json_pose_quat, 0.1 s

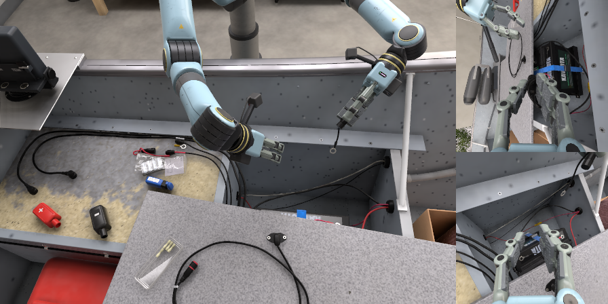R 596 -363 124, 8 57 -82, 88 34 33, 26. L 650 -170 150, 7 -88 -46, -31 42 -85, 14. Camera 928 -654 792, -50 26 -83, 59 80 -11
{"right": {"position": [0.596, -0.363, 0.124], "rotation": [0.120, -0.501, -0.810, -0.279], "gripper": 0.026}, "left": {"position": [0.650, -0.170, 0.150], "rotation": [0.050, 0.152, -0.841, 0.517], "gripper": 0.014}}

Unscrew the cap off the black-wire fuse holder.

{"right": {"position": [0.626, -0.310, 0.117], "rotation": [0.148, -0.605, -0.745, -0.237]}, "left": {"position": [0.649, -0.171, 0.150], "rotation": [0.051, 0.153, -0.840, 0.517], "gripper": 0.000}}
